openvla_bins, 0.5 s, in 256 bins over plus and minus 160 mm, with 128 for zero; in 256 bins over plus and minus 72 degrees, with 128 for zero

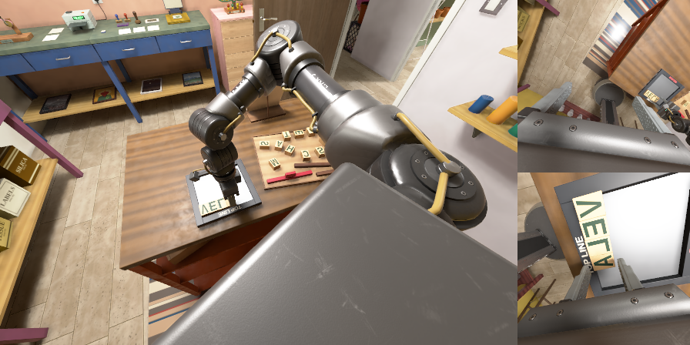R -100 81 661, 1 61 79, -39 -72 57, 49. L -548 -20 244, 1 61 79, 73 -55 41, 110. Base. Head -43 53. Camera 1490, -1 -61 -79

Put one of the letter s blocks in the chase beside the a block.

182 92 140 128 129 130 115 128 128 128 128 128 128 255 128 128 128 128 128
